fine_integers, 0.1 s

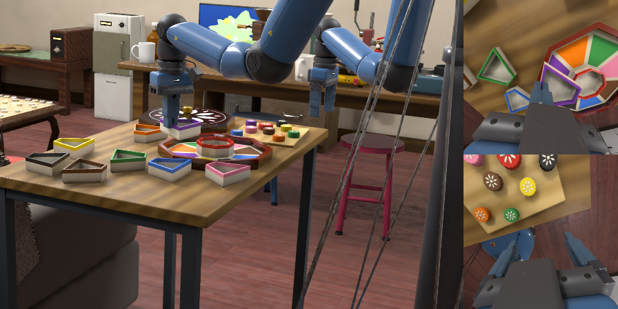R 366 -409 86, 0 0 -100, 0 -100 0, 94. L 562 69 99, 0 0 -100, -47 -88 0, 3. Base. Camera -384 1455 480, 47 -84 -26, -87 -50 5
36638,-40940,8635,31394,16,-10,9400,56244,6861,9938,30488,-7563,1,315,0,0,0

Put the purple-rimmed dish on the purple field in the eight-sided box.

36609,-40926,8654,31397,16,1,9400,57034,5335,10005,29929,-9541,-3,145,-1,0,0
